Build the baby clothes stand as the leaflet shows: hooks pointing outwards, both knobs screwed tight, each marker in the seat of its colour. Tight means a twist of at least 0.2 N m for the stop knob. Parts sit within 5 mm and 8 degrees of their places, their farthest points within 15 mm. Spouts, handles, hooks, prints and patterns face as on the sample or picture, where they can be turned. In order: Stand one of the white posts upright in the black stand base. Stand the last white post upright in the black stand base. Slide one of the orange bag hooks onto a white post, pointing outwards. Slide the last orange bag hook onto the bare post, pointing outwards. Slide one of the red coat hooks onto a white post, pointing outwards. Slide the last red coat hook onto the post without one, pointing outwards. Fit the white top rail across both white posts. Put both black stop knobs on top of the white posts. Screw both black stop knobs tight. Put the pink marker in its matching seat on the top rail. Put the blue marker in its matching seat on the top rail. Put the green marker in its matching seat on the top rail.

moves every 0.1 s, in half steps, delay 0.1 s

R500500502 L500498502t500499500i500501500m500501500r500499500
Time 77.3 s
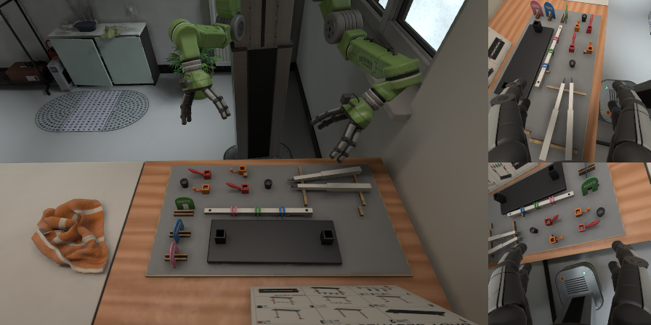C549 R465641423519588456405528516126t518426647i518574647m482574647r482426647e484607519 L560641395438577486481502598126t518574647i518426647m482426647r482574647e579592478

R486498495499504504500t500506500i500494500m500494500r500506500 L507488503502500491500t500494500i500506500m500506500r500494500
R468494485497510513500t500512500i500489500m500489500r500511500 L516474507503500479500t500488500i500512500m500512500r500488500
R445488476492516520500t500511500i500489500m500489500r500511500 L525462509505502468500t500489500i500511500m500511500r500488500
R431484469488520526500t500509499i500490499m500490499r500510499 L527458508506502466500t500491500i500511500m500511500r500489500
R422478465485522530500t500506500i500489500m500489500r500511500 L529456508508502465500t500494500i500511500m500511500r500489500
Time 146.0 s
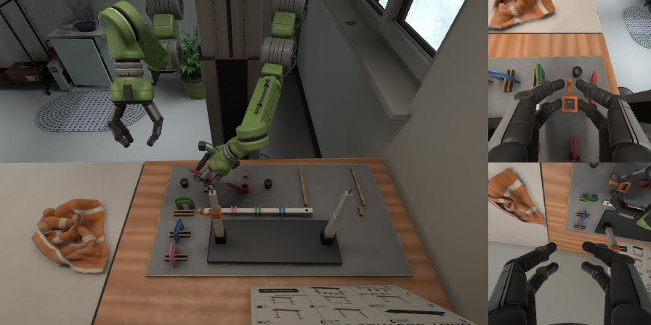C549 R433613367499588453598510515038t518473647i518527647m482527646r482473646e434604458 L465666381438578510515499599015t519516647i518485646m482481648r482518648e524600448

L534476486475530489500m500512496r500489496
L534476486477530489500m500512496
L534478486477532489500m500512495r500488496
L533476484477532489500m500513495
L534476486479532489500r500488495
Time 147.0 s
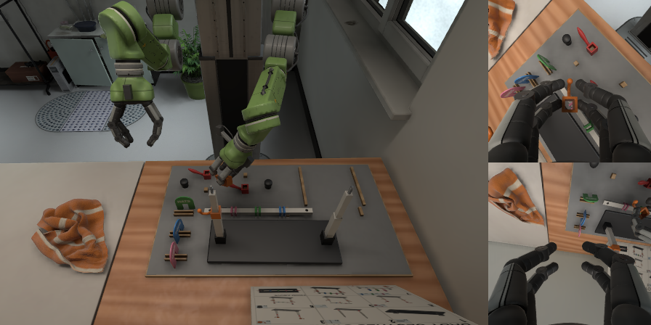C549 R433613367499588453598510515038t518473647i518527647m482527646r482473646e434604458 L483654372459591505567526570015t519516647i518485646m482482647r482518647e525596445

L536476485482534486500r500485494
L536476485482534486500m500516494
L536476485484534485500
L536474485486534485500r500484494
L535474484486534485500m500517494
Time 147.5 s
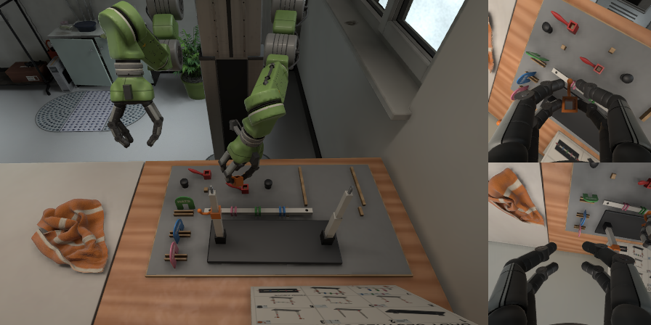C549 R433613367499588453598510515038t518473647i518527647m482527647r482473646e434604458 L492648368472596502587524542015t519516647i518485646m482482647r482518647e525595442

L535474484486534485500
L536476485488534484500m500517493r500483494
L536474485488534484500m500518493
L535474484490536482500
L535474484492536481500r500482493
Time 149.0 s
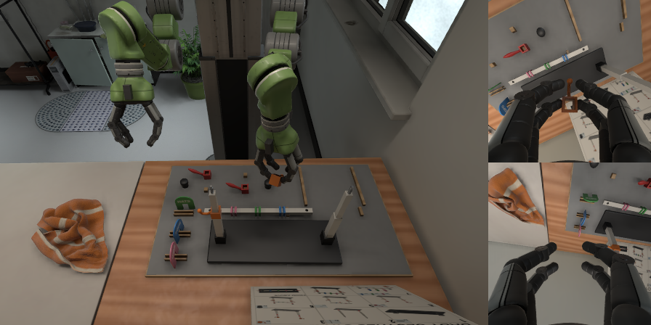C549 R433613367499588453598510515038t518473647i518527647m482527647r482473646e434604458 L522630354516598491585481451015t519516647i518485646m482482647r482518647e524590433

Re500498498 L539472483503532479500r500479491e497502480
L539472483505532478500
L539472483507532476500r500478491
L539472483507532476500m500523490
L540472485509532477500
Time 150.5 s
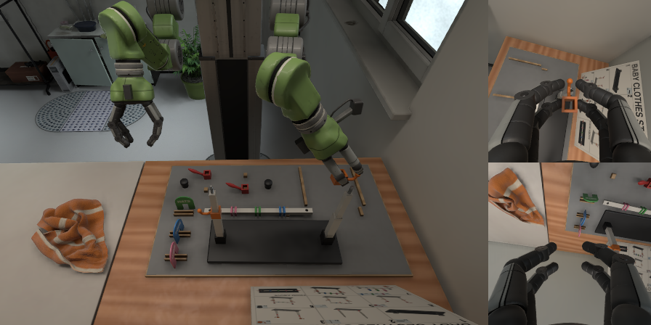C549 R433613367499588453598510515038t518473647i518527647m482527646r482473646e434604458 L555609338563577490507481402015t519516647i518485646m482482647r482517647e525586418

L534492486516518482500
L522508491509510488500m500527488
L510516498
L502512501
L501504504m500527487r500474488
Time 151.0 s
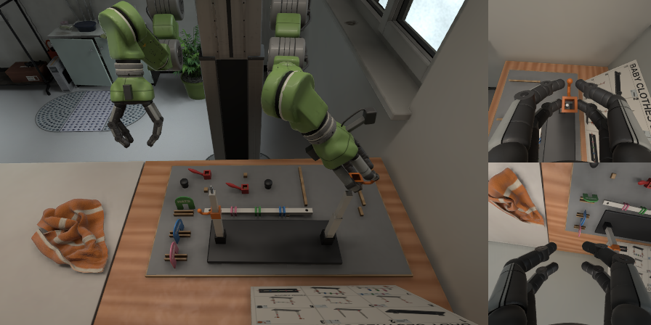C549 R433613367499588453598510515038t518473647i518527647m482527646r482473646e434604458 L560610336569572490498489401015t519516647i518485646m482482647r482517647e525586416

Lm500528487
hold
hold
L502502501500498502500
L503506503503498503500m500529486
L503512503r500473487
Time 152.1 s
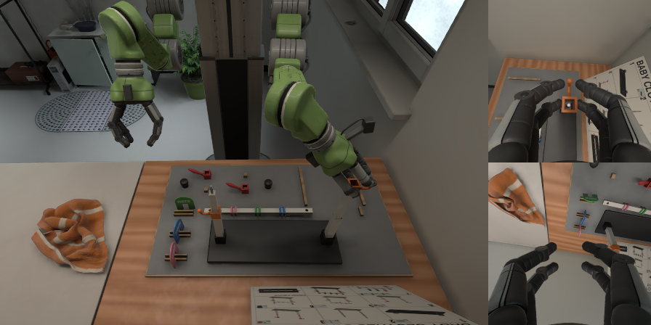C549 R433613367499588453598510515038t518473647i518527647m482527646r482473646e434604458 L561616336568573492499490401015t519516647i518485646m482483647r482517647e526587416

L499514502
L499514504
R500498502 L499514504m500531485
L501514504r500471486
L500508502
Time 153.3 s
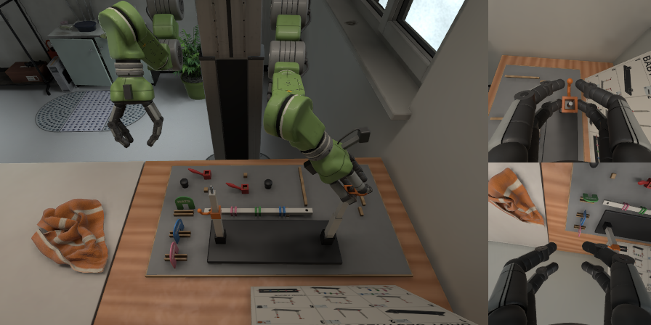C549 R433613367499588453598510515038t518473647i518527647m482527646r482473646e434604458 L561621336568573492499490401015t519516647i518485646m482483647r482517647e526588417

L500544502m500533483
L500558502r500469485
L500564502
L499560502r500469484
L499550502
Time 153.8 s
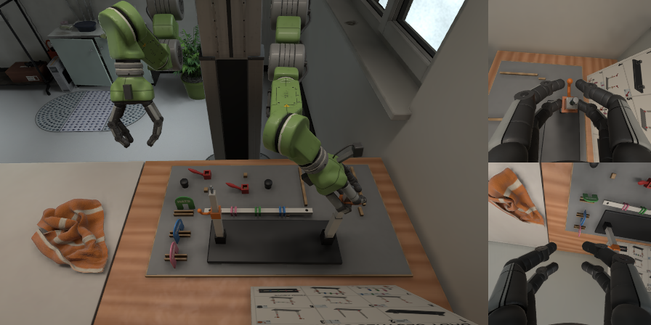C549 R433613367499588453598510515038t518473647i518527647m482527646r482473646e434604458 L561634336568573492499490401015t519516647i518485646m482483647r482517647e526591418

L499540504m500534482
L501532504r500468484
L500524502
L500514502t500506500i500493500m500528484r500474486
Lt500511500i500488500m500522486r500480488
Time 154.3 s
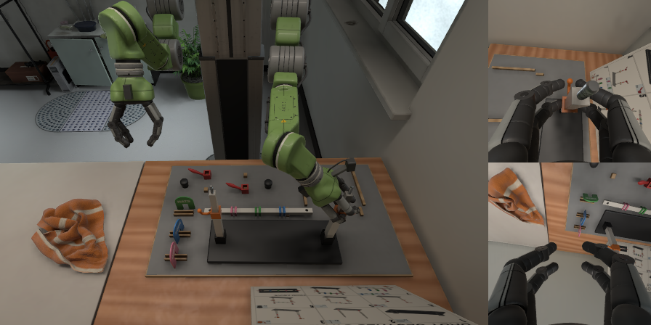C549 R433613367499588453598510515038t518473647i518527647m482527646r482473646e434604458 L561644336568573492499490401016t519516647i518485646m482483647r482517647e526592418

Lm500520487r500482488
Lm500518489r500483490
L499498502m500516491r500485491
Lm500514492r500486493
Lm500513494r500488495
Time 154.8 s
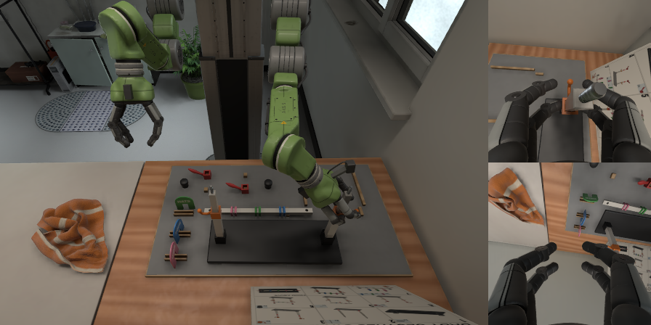C549 R433613367499588453598510515038t518473647i518527647m482527646r482473646e434604458 L561644336568573492499490401038t519527647i518473647m482483643r482518643e526592418

Lm500511495r500489496
Lm500509497r500491497
Lm500508498r500493498
Lm500506499r500494499
L499486502m500505499r500496500
L495464503m500503500r500497500
L491438504m500502501r500499501
L487418505m500500501r500500501
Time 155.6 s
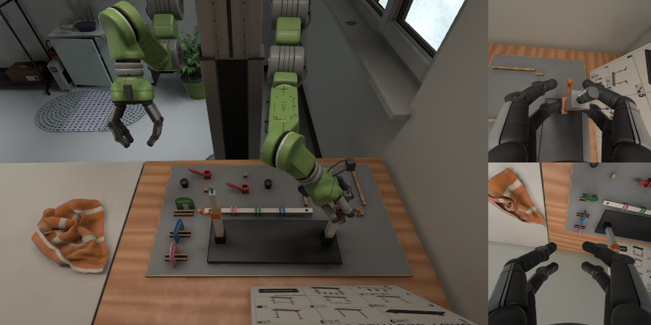C549 R433613367499588453598510515038t518473647i518527647m482527647r482473646e434604458 L560640336568573492499490401038t519527647i518473647m482481644r482519644e526592418

L484402504m500499501r500501501
L482392504m500497501r500502501
L475412514502498510500m500495501r500503501
L460450530502500524500m500494501r500505501
L448496543504500534500m500494500r500505500e503508520
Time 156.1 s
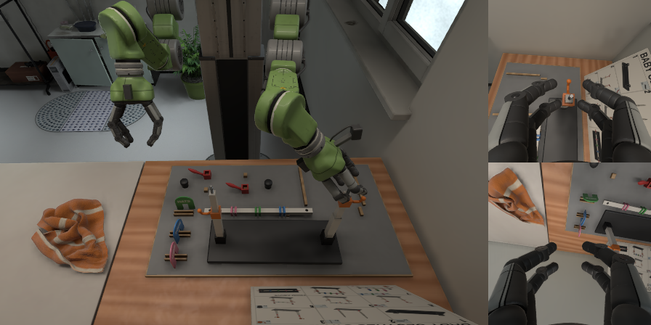C549 R433613367499588453598510515038t518473647i518527647m482527646r482473646e434604458 L555617338564576492499490401038t519527647i518473647m482478646r482522646e524587418

L442532551505502538500m500496500r500504500
L442552551505502538500
L442558551503500538500
L442558551503500540500
L441558553503500540500
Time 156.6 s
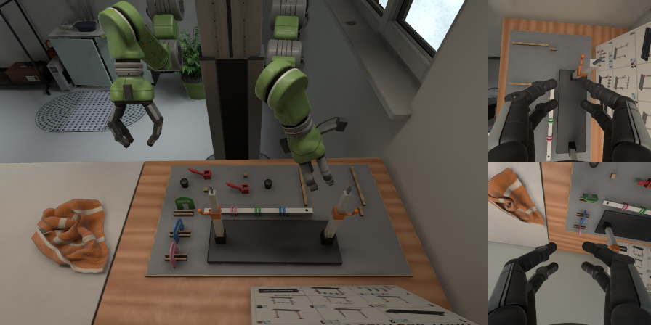C549 R433613367499588453598510515038t518473647i518527647m482527646r482473646e434604458 L539627349537593492501491400038t519527647i518473647m482473646r482527646e526593428

L441560553505502540500
L442562551505502540500
L442562551503502540500
L442560551503500540500
L442558553503502540500
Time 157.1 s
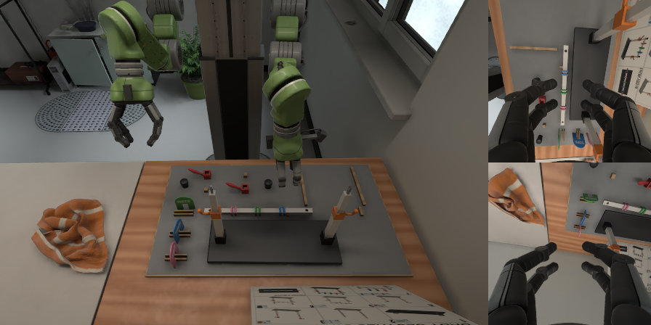C549 R433613367499588453598510515038t518473647i518527647m482527646r482473646e434604458 L523642362504600494501494400038t519527647i518473647m482473646r482527646e529600441

L442558553503502540500
L442560551503502540500
L442560551503502540500
L442560551503502540500
L442558551503502538500
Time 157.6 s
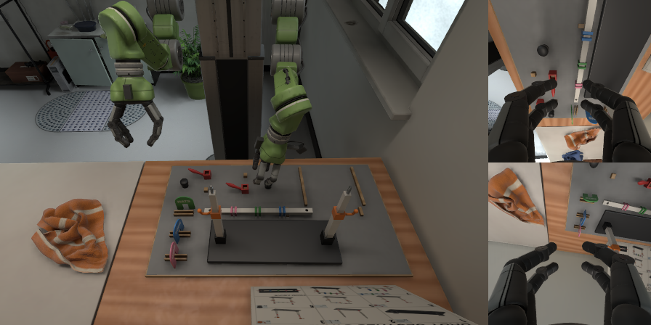C549 R433613367499588453598510515038t518473647i518527647m482527646r482473646e434604458 L507657374469595497501497400038t519527647i518473647m482473646r482527646e531608454

L447556545502502536500
L458556539501502533500
L471552527502500526500
L482546519502500518500
L492536508500500510500
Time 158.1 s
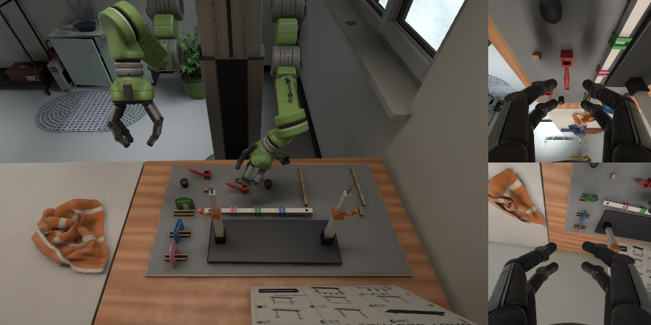C549 R433613367499588453598510515038t518473647i518527647m482527646r482473646e434604458 L495671383444583499500499400038t519527647i518473647m482473646r482527646e532613461

L497528505
L500518502
hold
L500502502
hold
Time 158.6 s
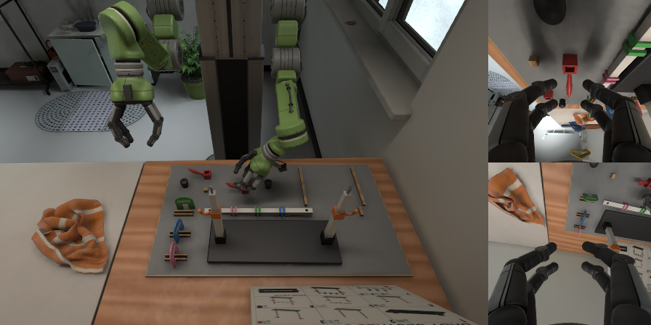C549 R433613367499588453598510515038t518473647i518527647m482527647r482473646e434604458 L494676384442582499500499400038t519527647i518473647m482473646r482527646e532614461

hold
hold
L500516502500500498500
L500534502501500498500
L500542502
L502536500t500497500i500503500m500502500r500498500
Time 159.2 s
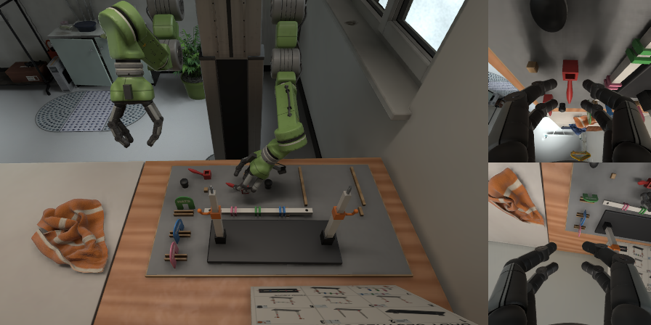C549 R433613367499588453598510515038t518473647i518527647m482527647r482473646e434604458 L494682384443582500500500400038t519527647i518473647m482473646r482527646e532614459

L500528502t500498500
L500520502t500495498i500508498m500507498r500492498
L501512504t500498500i500502500m500503500r500497500
Lt500497499i500504499m500503499r500496499
Lt500501501i500499501m500499501r500501501
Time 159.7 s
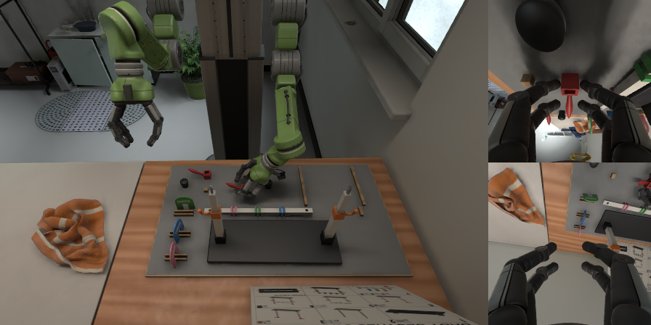C549 R433613367499588453598510515038t518473647i518527647m482527646r482473646e434604458 L494687384443582500500500400028t519522646i518479646m482478645r482522646e532615459

Lt500499500i500503500m500502500r500497500
Lt500496499i500507498m500507498r500493498
Lt500496501i500503501m500503501r500497501
Li500503501m500502501r500498501
Lt500503501i500497501m500501502r500499502
Lt500499499i500501499m500500501r500499500
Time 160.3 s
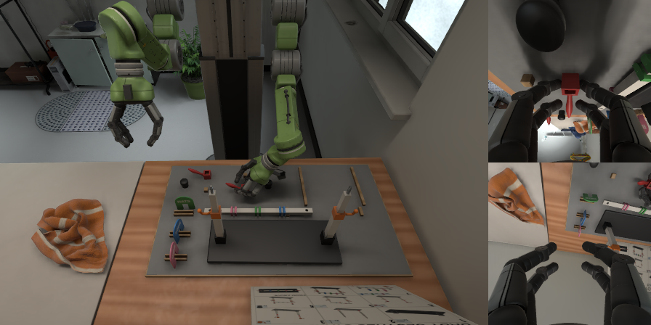C549 R433613367499588453598510515038t518473647i518527647m482527646r482473646e434604458 L494687384443582500500500400024t519521647i518481647m482481646r482518647e532615459

Lt500495498i500507498m500505498r500495498
Lt500490497i500513496m500510496r500490496
Lt500491497m500510496r500490496
L500490502
L500480502r500497499
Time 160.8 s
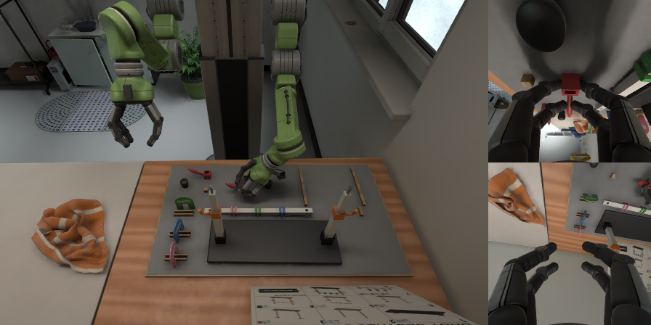C549 R433613367499588453598510515038t518473647i518527647m482527646r482473646e434604458 L494686384443582500500500400020t519519646i518483646m482491643r482507643e532615459

L500472500
L500470502i500512496
L500470502
L500472502
L499476502
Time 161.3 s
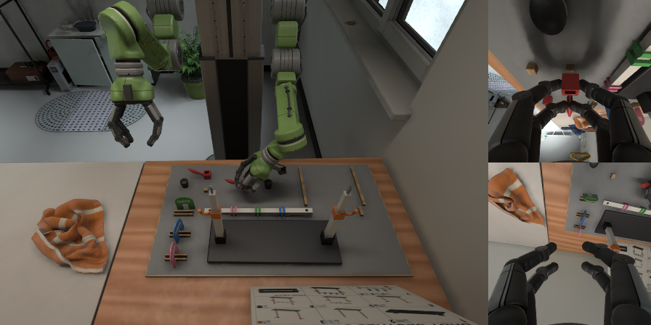C549 R433613367499588453598510515038t518473647i518527647m482527647r482473646e434604458 L494679384443582500500500400020t519519646i518483646m482492643r482507643e532614460

L499480502
L500488502
hold
hold
hold
L498474499
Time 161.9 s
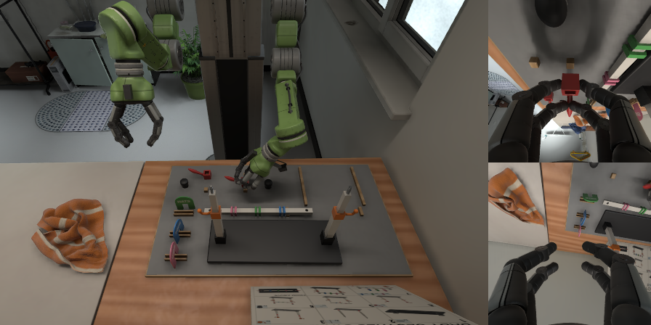C549 R433613367499588453598510515038t518473647i518527647m482527647r482473646e434604458 L494677384443582500500500400020t519519646i518483646m482492643r482507643e532614460

L496448491
L490426474
L482418459
L475408444
L473406438
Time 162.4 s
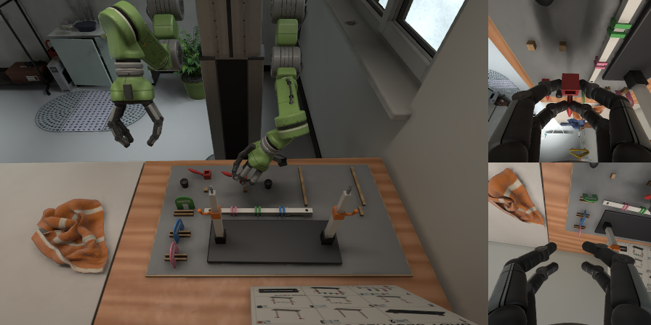C549 R433613367499588453598510515038t518473647i518527647m482527646r482473646e434604458 L492661378443582500500500400020t519519646i518483646m482492643r482507643e531609453

L475406436
L475406438
L473406438501500504500
L473406438500500508500
L475406438500500508500
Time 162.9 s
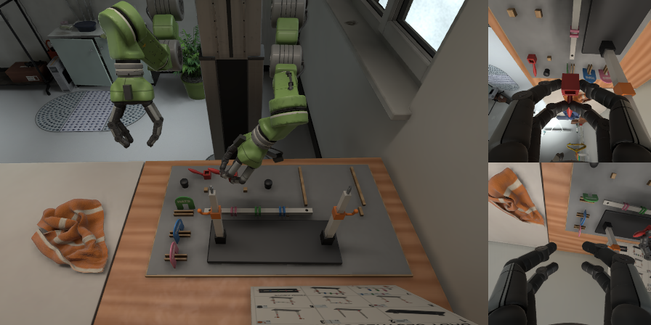C549 R433613367499588453598510515038t518473647i518527647m482527647r482473646e434604458 L485638361442581500500501400020t519519646i518483646m482492643r482507643e528598435

L475406438500502508500
L475406436500502508500
L475408438499502506500
L477418446499502504500
L483434453497500505500
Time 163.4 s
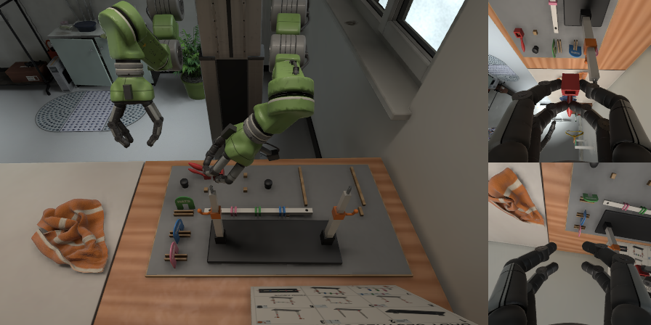C549 R433613367499588453598510515038t518473647i518527647m482527646r482473646e434604458 L478614344437577502498501400020t519519646i518483646m482492643r482507643e526581417

L489468463499500504500
L497500472499500502500
L501520485
L503522495
L501514504
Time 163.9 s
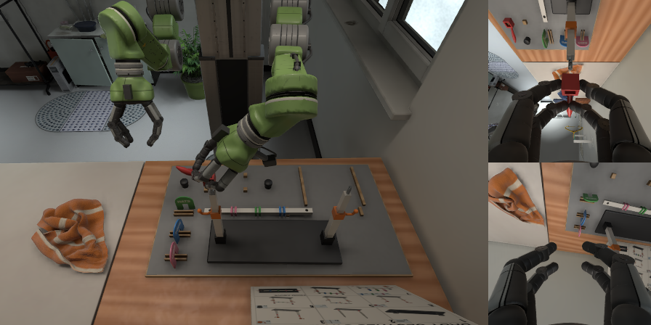C549 R433613367499588453598510515038t518473647i518527647m482527646r482473646e434604458 L476611336435576502498500400020t519519646i518483646m482492643r482507643e525576411

hold
hold
hold
hold
L501500504
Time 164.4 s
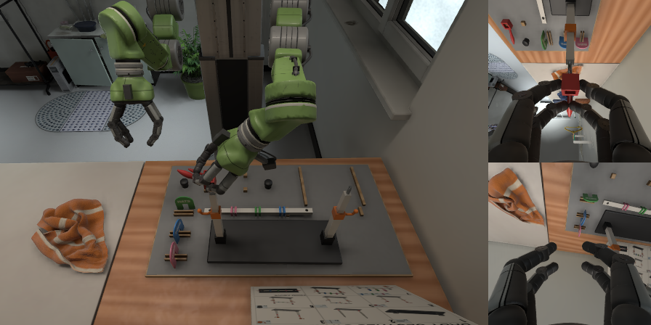C549 R433613367499588453598510515038t518473647i518527647m482527646r482473646e434604458 L476612336435576501498500400020t519519646i518483646m482492643r482507643e525577412

L501504504
L501510504
L501516504
L501520504
L501524504
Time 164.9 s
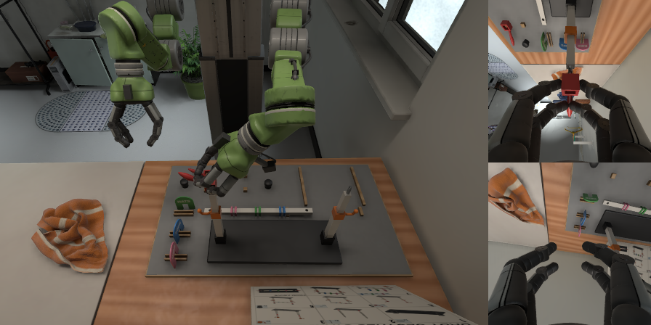C549 R433613367499588453598510515038t518473647i518527647m482527646r482473646e434604458 L476616337435576501498500400020t519519646i518483646m482492643r482507643e525579412

L501522504
L500518502
L500514502
L501512504
L501512504
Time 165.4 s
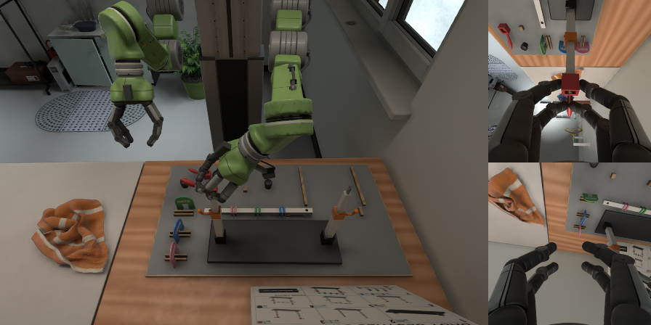C549 R433613367499588453598510515038t518473647i518527647m482527646r482473646e434604458 L476621337435576501498500400020t519519646i518483646m482492643r482507643e525581413

L500510502
L500508502
hold
hold
hold
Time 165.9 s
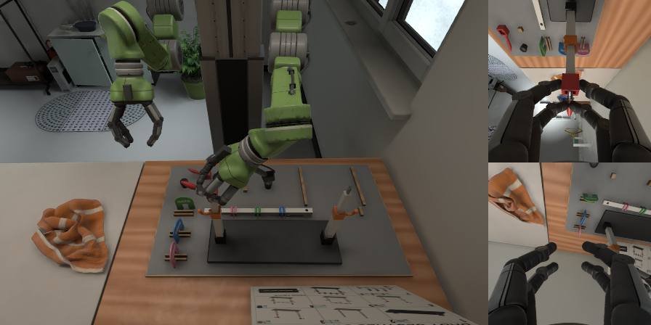C549 R433613367499588453598510515038t518473647i518527647m482527646r482473646e434604458 L476623337435576501498500400020t519519646i518483646m482492643r482507643e525581413

hold
hold
L501496504
hold
L501498504
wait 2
L501516504
L501534504
